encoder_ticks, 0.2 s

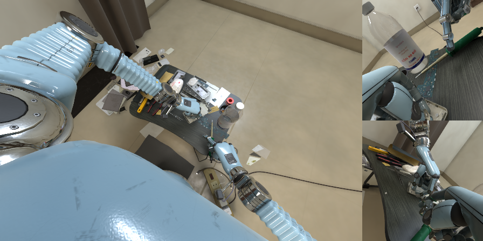R joints 26 60 -52 124 -9 -26 51, 420 -58 324, -4 11 -99, 72 70 5, 0, tips 34 119 86, 32 166 127, 6 63 69, -9 58 62, -21 58 56. L joints 79 67 -98 99 -13 -4 75, 540 111 289, -6 8 -100, -46 88 9, 0, tips 17 -74 127, 19 -91 127, 6 -69 81, -9 -63 72, -20 -61 63. Torso joints 14. Camera 277 29 924, 31 19 -93, 52 -86 0
2344,2732,1453,3459,1942,1751,2631,0,34,119,86,32,166,127,6,63,69,-9,58,62,-21,58,56,2943,2812,938,3179,1904,2002,2899,0,17,-74,127,19,-91,127,6,-69,81,-9,-63,72,-20,-61,63,14

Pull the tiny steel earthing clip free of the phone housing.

2344,2732,1453,3459,1942,1751,2631,0,34,119,86,32,166,127,6,63,69,-10,58,63,-20,58,56,2953,2820,931,3194,1908,1997,2899,0,18,-89,120,22,-72,119,7,-68,78,-9,-63,68,-19,-61,60,14
